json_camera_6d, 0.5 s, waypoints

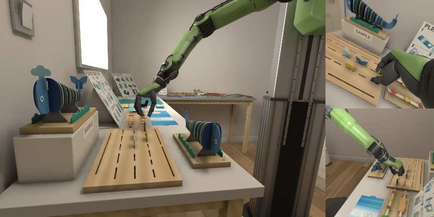R -72 21 744, -2 100 -3, -98 -2 -22, 14, tips 15 32 124, 24 61 125, 6 62 125, -10 40 66. Base. Camera 250, 3 -98 -18
{"arm": {"position": [-0.072, 0.021, 0.744], "rotation": [0.217, -0.030, -0.976, -0.976, -0.024, -0.216], "gripper": 0.014, "thumb": [0.015, 0.032, 0.124], "index": [0.024, 0.061, 0.125], "middle": [0.006, 0.062, 0.125], "ring": [-0.010, 0.040, 0.066]}, "base": [0.000, 0.000, 0.000]}

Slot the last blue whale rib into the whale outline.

{"arm": {"position": [-0.076, 0.022, 0.749], "rotation": [0.173, -0.030, -0.984, -0.984, -0.037, -0.172], "gripper": 0.015, "thumb": [0.015, 0.032, 0.124], "index": [0.024, 0.062, 0.125], "middle": [0.006, 0.062, 0.125], "ring": [-0.010, 0.040, 0.066]}, "base": [0.000, 0.000, 0.000]}
